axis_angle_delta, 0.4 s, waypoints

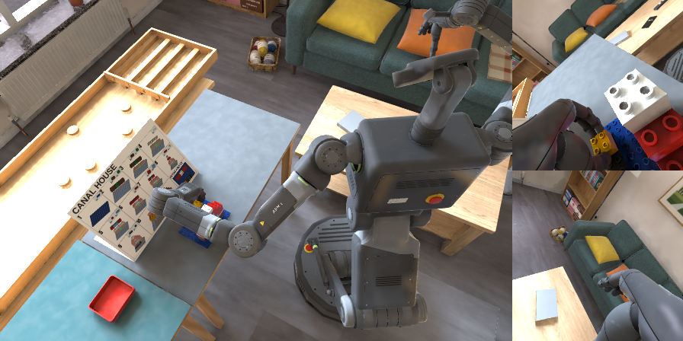R 452 -182 408, 0 0 -100, 100 0 0, 96, tips 15 -12 123, 21 106 124, 4 106 125, -13 107 122, -28 104 102. L 80 653 53, 1 -1 -100, -83 56 -1, 25, tips 15 -28 124, 22 -68 125, 6 -68 125, -10 -43 56, -22 -42 51. Base. Camera -509 416 1207, 53 1 -85, -5 -100 -4

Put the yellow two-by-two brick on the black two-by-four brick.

right position: 0.0 0.0 0.0
left position: 0.0 0.0 -0.2; gripper: 1.0; thumb: 0.4 -3.3 -1.4; index: -0.1 1.8 -0.6; middle: 0.0 1.7 -0.8; ring: 0.0 0.0 0.0; little: 0.0 0.0 0.0
